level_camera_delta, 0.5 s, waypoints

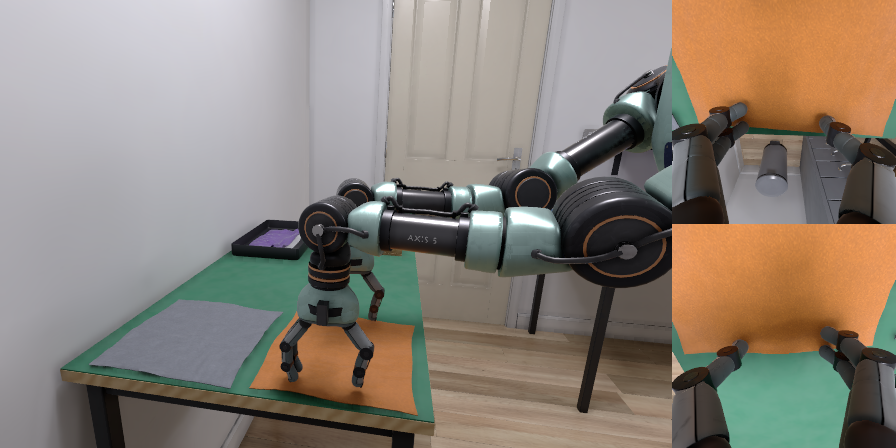R 33 355 686, -2 100 1, -98 -2 19, 80, tips 0 -49 145, 12 48 147, -12 48 147. L -8 356 486, -1 100 0, 98 1 -19, 80, tips 0 49 145, 12 -48 147, -12 -48 147. Base. Camera 386, 0 24 97, 100 -2 0

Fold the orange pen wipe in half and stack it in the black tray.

R499507500500500500501t500500500i500501500m500500500 L501506500500500500501t500500500i500500500m500500500 B500500500
